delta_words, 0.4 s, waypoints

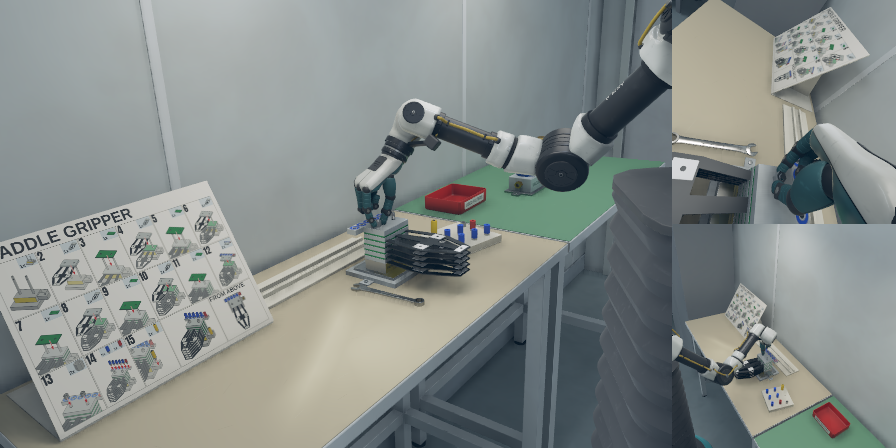R 62 415 1202, 1 100 0, -89 0 -45, 1, tips 14 35 124, 16 58 125, 7 44 71, -10 40 62, -21 39 56. Base. Camera 1394, -2 33 94, 100 7 0

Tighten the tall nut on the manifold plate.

R left 1 down 1 cw 53 close 1t503512496i502488496m500500496r500500496l500501497 B500500500
